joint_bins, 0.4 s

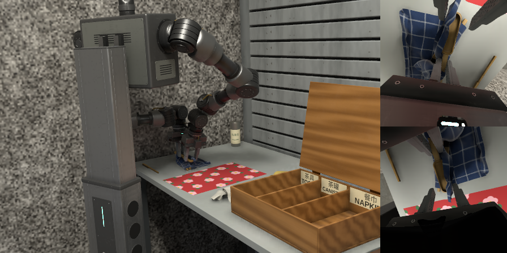R joints 57 17 -110 97 -42 -33 91, 372 -31 60, 7 30 -95, 90 -42 -7, 44. L joints 9 -4 -37 87 30 -97 -104, 411 54 58, -1 -3 -100, -93 37 0, 12. Torso joints 944. Base. Camera -1255 -1229 639, 79 58 -21, 58 -81 -6

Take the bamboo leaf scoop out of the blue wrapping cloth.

129 133 128 135 127 126 129 101 128 128 128 128 128 128 128 21 128 128 128 128
